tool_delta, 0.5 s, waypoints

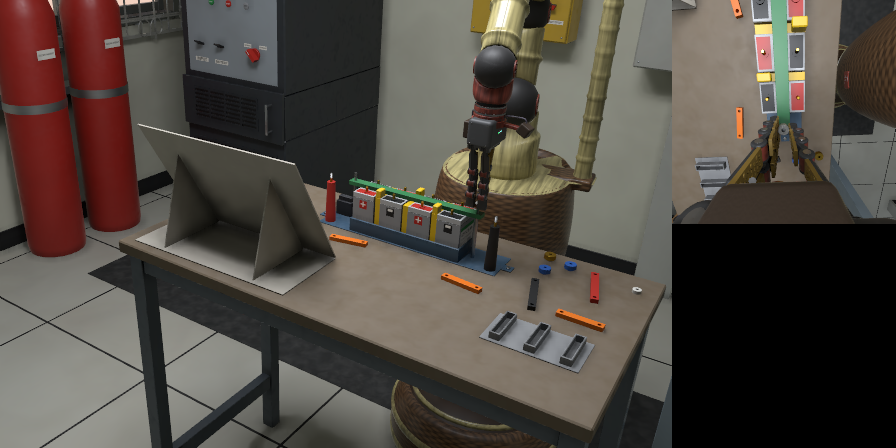R 319 565 1366, 0 100 0, 56 0 83, 15. Base. Camera 713, 1 42 91, 100 -2 0

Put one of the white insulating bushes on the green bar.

R500500507500500500491 B500500500
